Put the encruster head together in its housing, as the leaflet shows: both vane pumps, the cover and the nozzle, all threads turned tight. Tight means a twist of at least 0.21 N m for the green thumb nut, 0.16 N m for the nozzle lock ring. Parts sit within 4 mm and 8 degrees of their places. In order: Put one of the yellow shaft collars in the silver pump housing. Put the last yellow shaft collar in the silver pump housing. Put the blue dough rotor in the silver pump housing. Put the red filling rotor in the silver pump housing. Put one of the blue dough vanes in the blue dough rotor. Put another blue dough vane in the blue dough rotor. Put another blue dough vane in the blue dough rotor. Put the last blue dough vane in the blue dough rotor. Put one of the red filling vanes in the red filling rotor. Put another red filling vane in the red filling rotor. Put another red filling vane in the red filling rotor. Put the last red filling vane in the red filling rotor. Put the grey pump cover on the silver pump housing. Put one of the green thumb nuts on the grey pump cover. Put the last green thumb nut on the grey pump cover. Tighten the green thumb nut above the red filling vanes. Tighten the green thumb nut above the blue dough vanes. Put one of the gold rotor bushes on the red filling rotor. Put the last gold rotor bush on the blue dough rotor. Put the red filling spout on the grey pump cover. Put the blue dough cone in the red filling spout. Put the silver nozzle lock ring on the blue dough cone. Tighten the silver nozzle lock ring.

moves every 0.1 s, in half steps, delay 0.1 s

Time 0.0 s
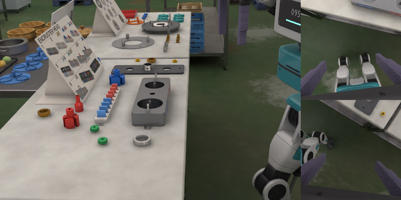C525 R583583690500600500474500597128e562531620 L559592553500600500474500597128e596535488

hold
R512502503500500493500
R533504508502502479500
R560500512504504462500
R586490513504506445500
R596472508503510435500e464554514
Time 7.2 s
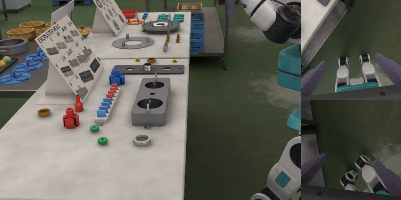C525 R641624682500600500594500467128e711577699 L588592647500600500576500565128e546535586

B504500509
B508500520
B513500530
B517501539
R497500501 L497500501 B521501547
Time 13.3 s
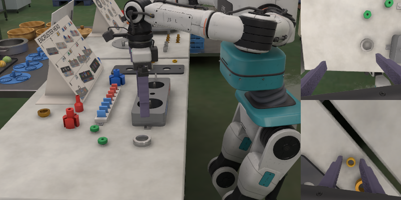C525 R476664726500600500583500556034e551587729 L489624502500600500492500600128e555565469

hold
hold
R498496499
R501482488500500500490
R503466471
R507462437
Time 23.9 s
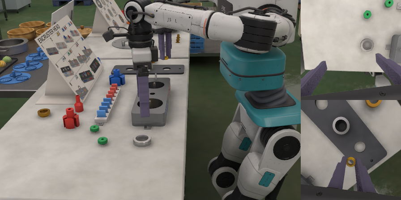C525 R510646675500600500583500556023e558583732 L489624502500600500492500600128e555565469

R472484384
R471486383
R471488383e396504415
R473492383e408498411
R473496383
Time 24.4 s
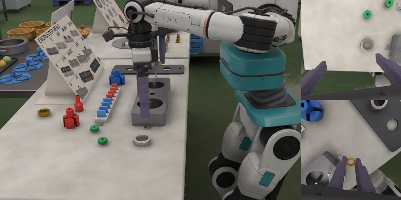C525 R502641643501600501583499556023e525586713 L489624502500600500492500600128e555565469

R477502385
R481510393
R490516423
R497520454
R500516478
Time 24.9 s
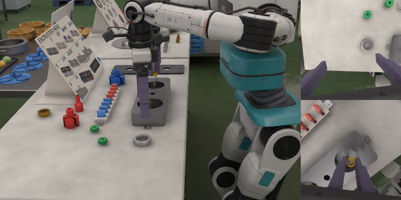C525 R497643614500600501583499556023e508587687 L489624502500600500492500600128e555565469

R500508493
R499502497
hold
hold
hold
R502514501
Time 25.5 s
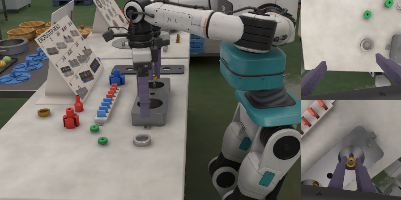C525 R496645611500600500583500556023e508588685 L489624502500600500492500600128e555565469

R503528502
R502530501
R500528500
R500536500
R500540500
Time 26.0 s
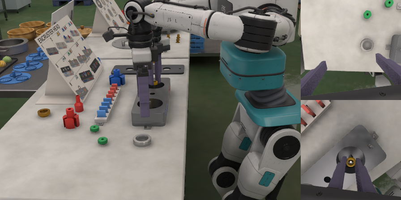C525 R497651612500600500583500556023e508591686 L489624502500600500492500600128e555565469

R500538500
R500534500
R500520500
hold
hold
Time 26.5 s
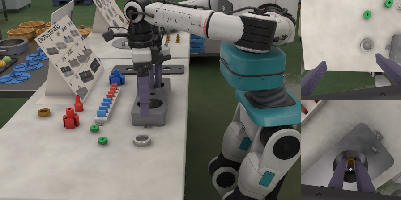C525 R497660612500600500583500556023e509595686 L489624502500600500492500600128e555565469

R500500500500500500510
R500500500500500500508
hold
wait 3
R500496500
R500480500
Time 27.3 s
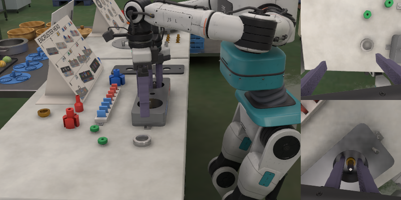C525 R497660612500600500583500556031e509595686 L489624502500600500492500600128e555565469

R500460500
R496444502
R489438509500500500521
R465444534
R442452560
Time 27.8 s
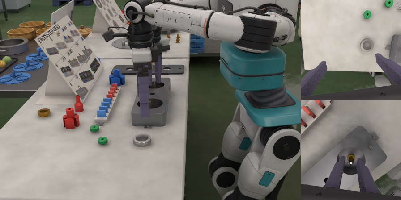C525 R496648612500600499583501556031e508590686 L489624502500600500492500600128e555565469

R425464575
R418478582
R414486587
R414492587
R414498584502502501500
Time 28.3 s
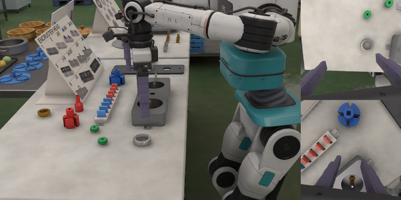C525 R476640632500600499583500556052e513585697 L489624502500600500492500600128e555565469

R420502579
R439504560
R460506541
R478506519
R491504506
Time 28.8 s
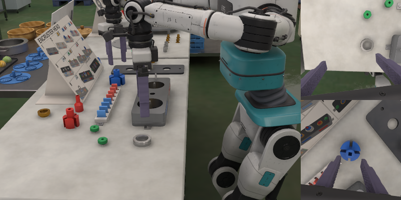C525 R457640651501600499583500556052e514584699 L489624502500600500492500600128e555565469

hold
hold
R500518500
R499536497
R499546497
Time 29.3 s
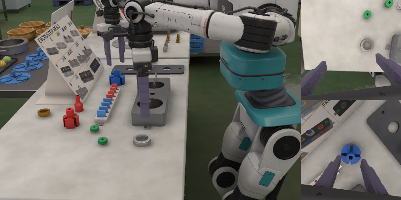C525 R456642652500600500583500556052e514584699 L489624502500600500492500600128e555565469

R501548498
R500540500
R500530500500500500467
R500516500
R500506500
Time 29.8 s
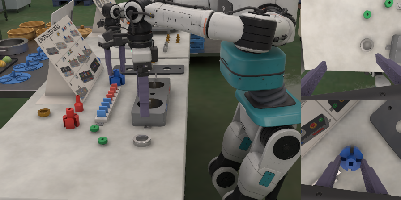C525 R456653651500600500583500556052e514589699 L489624502500600500492500600128e555565469

hold
hold
hold
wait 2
R500496500500500500492
R502480497
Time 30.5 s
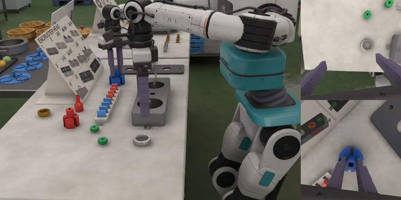C525 R456654651500600500583500556026e515590699 L489624502500600500492500600128e555565469

R505460486500502500500
R517448461500510500500
R529444433500518500500
R536450411500522500500
R542462400500524500500
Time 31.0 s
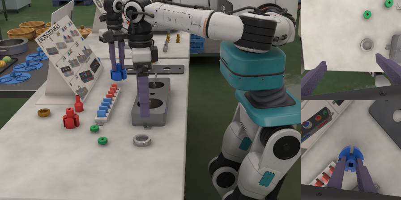C525 R460644643500600500587500549026e512586696 L489624502500600500492500600128e555565469

R545474395500526500500e472482445
R545480395498528499500e475486441 Le502494501
R545484395498528499500
R546486393498526499500
R544490392500526500500
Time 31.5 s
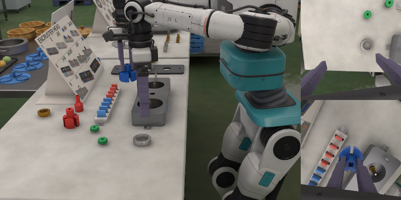C525 R472636615500600500596500526026e505582680 L489624502500600500492500600128e556564469

R544492392500528500500
R546494393499528502500
R546496393497526501500
R544500397497526501500
R541502404500524500500
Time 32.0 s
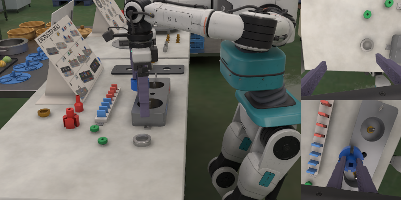C525 R485634585500600500600500501026e502581657 L489624502500600500492500600128e556564469

R530504428500518500500
R519504455499512502500
R509502477497506501500
R504500491
R502500497
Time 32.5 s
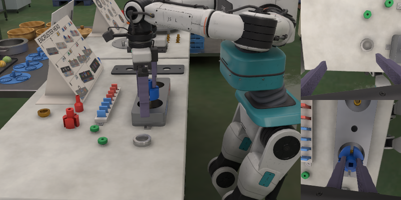C525 R492636568500600500599500486026e504580641 L489624502500600500492500600128e556564469

R501500498
hold
hold
R499514502
R497530501
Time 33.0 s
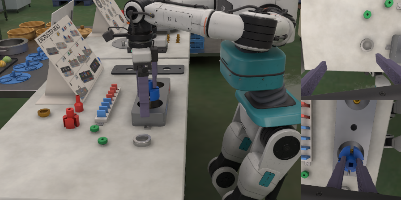C525 R492636568500600500599500486026e504580641 L489624502500600500492500600128e556564469

R500532500
R500528500
R500530500
R500534500
R500536500
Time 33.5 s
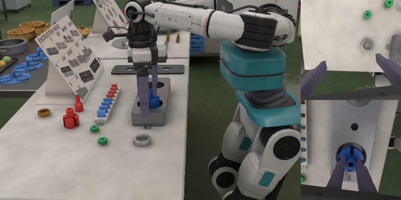C525 R492644568500600500599500486026e504585641 L489624502500600500492500600128e556564469

R500530500
R500518500
hold
R500500500
hold
R500500500500500500510
R500500500500500500509
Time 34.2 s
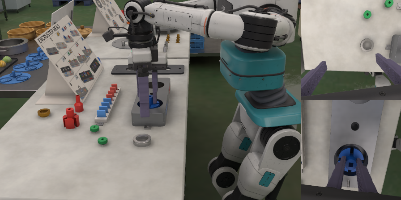C525 R492650568500600500599500486026e504588642 L489624502500600500492500600128e556564469

hold
hold
R500498500
R500482500
R499460502
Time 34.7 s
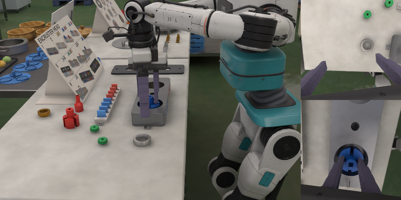C525 R492650568500600500599500486035e504588642 L489624502500600500492500600128e556564469

R498446513
R496442531
R490446564
R485452594e492472586 Le500500500
R482462609e498468603
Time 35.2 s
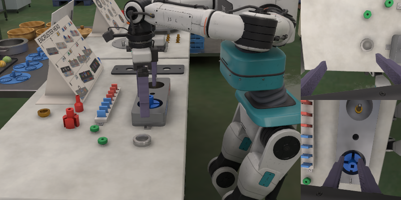C525 R490635578500600500599500486035e503581649 L489624502500600500492500600128e556564469

R483470614
R483476617
R483480617e523482605
R480484617e531474601
R480486617e537484598
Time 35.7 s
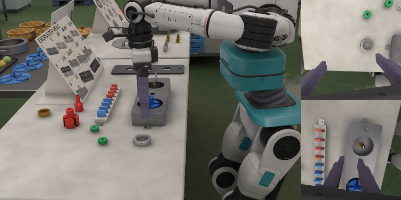C525 R485628609499600499599500486035e505575678 L489624502500600500492500600128e556564469

R482488619
R482490619
R480492617
R482490616
R483492614
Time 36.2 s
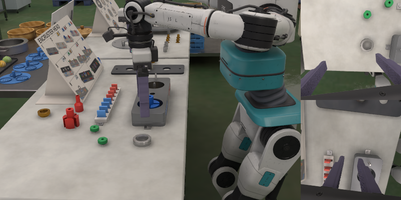C525 R480625642500600499599500486035e517574703 L489624502500600500492500600128e556564469

R483494607
R485496582
R492498555
R495498528
hold
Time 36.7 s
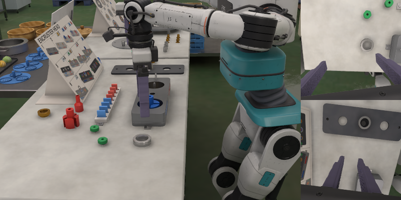C525 R476624664500600499599500486035e528575715 L489624502500600500492500600128e556564469

R499500502
hold
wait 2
B500500495
B500500480
R502500501 L499500502 B500500463
